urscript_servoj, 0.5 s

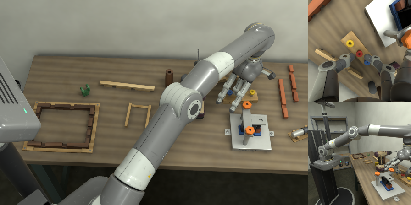R joints -15 61 -20 39 -14 101 143, 794 103 73, -3 0 -100, -99 -14 3, 26, tips 0 -26 176, 30 125 157, 0 23 178, -30 124 157. Torso joints 688. Base. Camera -69 -349 1282, 38 43 -82, 74 -67 -1
servoj([-0.2540, 1.0683, -0.3439, 0.6736, -0.2458, 1.7630, 2.4973])
rq_move(211)
set_thumb([0.000, -0.026, 0.176])
set_index([0.030, 0.125, 0.157])
set_middle([0.000, 0.023, 0.178])
set_ring([-0.030, 0.124, 0.157])
set_torso([0.688])
set_base([0.000, 0.000, 0.0000])

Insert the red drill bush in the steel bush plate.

servoj([-0.2575, 1.0732, -0.3386, 0.7136, -0.2195, 1.7005, 2.5196])
rq_move(250)
set_thumb([0.000, -0.018, 0.174])
set_index([0.030, 0.123, 0.159])
set_middle([0.000, 0.014, 0.176])
set_ring([-0.030, 0.123, 0.158])
set_base([0.000, 0.000, -0.0001])
